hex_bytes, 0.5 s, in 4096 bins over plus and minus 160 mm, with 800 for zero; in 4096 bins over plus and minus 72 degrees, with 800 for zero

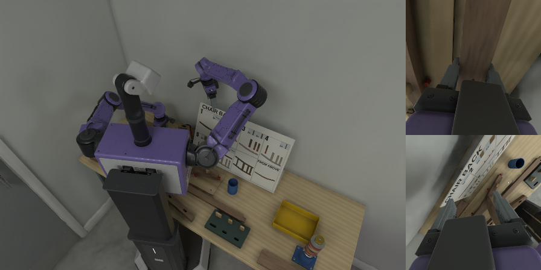R 22 946 1051, 17 99 -4, 26 -8 -96, 80. L -300 1317 1175, 0 100 0, 53 0 85, 54. Base. Camera 1381, -2 76 65, 100 3 0

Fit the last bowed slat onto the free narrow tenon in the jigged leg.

5D295B4A58BB65B59926970D5D326D94E68C84D88F800800800
